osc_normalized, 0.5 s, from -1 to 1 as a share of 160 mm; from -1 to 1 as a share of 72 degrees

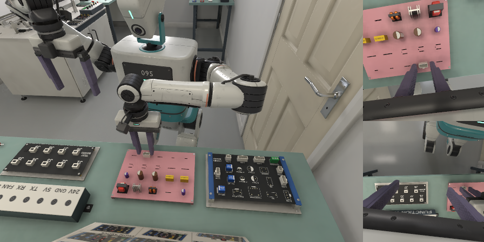R 334 -165 241, 0 0 -100, 0 100 0, 128. L 384 66 49, 1 0 -100, 18 -98 0, 35. Base. Camera 753 302 583, -70 -19 -69, -25 97 -1

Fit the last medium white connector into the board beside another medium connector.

[0.000, 0.000, 0.000, 0.000, 0.000, 0.000, -1.00, -0.001, 0.002, -0.099, 0.000, 0.000, 0.000, 0.46, 0.000, 0.000, 0.000]
